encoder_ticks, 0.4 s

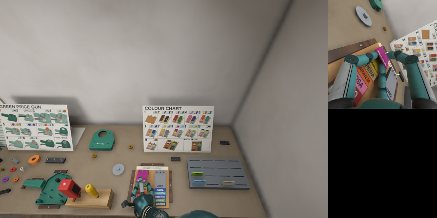R joints 68 -19 95 62 -66 -12, 347 -244 44, 74 -61 -29, -46 -77 44, 29, tips 0 -22 152, 20 11 153, -20 11 152. Torso joints 801. Base. Head -55 43. Camera 78 -68 841, 42 -60 -68, -82 -58 0
2821,1836,3125,2758,1301,1908,29,0,-22,152,20,11,153,-20,11,152,801,0,0,2048,1426,2537

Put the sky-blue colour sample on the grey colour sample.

2877,1797,3216,2695,1202,1869,29,0,-23,153,20,11,153,-19,11,152,801,0,0,2048,1427,2537
